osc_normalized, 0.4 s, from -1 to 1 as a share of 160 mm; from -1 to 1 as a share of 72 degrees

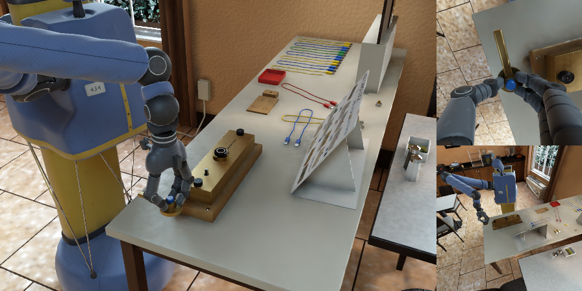R 693 -214 109, -1 0 -100, 1 100 0, 18, tips 0 -21 176, 15 20 177, -15 20 177. Base. Camera 1390 -782 816, -58 63 -52, 74 67 -1

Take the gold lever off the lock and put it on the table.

[-0.004, 0.000, -0.376, -0.005, 0.001, 0.010, 0.95, 0.000, 0.000, 0.000, 0.000, 0.000, 0.000, 0.000, 0.000, 0.000, 0.000, 0.000, -0.001]
